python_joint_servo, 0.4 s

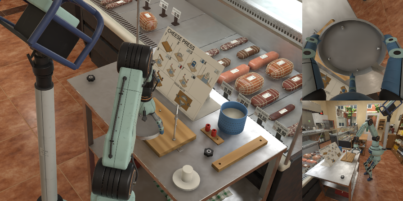R joints -13 26 109 -3 38 -69, 442 106 120, 0 -1 -100, 9 100 -1, 142, tips 0 -87 143, 73 41 144, -73 41 144. Torso joints 283. Base. Camera -784 -414 1388, 71 28 -65, 41 -91 4
arm.servo_j([-0.232, 0.452, 1.905, -0.059, 0.663, -1.200])
arm.gripper.move(0.142)
arm.move_thumb(0.000, -0.087, 0.143)
arm.move_index(0.073, 0.041, 0.144)
arm.move_middle(-0.073, 0.041, 0.144)
torso.move(0.283)
base.move(0.000, 0.000, 0.000)

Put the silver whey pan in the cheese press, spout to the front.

arm.servo_j([-0.230, 0.449, 1.906, -0.056, 0.664, -1.203])
arm.gripper.move(0.139)
arm.move_thumb(0.000, -0.069, 0.148)
arm.move_index(0.059, 0.030, 0.150)
arm.move_middle(-0.057, 0.029, 0.150)
base.move(0.001, -0.004, 0.004)
